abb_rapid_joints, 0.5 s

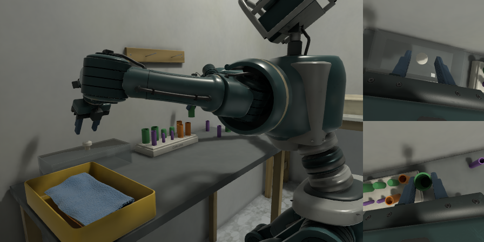R joints 93 42 -84 100 -116 80 58, 583 -179 167, 57 0 -82, 2 -100 1, 33. L joints 114 65 -113 96 -99 58 35, 581 376 157, 57 1 -82, 1 -100 0, 50. Torso joints 286. Base. Camera -237 741 345, 68 -70 -20, -72 -69 -2
T_ROB_R: MoveAbsJ [93.1,42.0,-83.6,100.1,-115.7,79.6,57.6], vmax, fine, tool0;
T_ROB_R: g_MoveTo 32.5;
T_ROB_L: MoveAbsJ [114.0,64.6,-112.8,95.6,-99.4,58.5,35.4], vmax, fine, tool0;
T_ROB_L: g_MoveTo 50.4;
Set_torso [285.7];
Set_base [0.0,0.0,0.0];

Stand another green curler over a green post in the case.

T_ROB_R: MoveAbsJ [94.1,31.9,-85.1,95.4,-116.9,81.2,62.9], vmax, fine, tool0;
T_ROB_R: g_MoveTo 27.8;
T_ROB_L: MoveAbsJ [114.0,64.6,-112.8,95.6,-99.4,58.4,35.4], vmax, fine, tool0;
Set_base [-0.2,0.2,0.0];
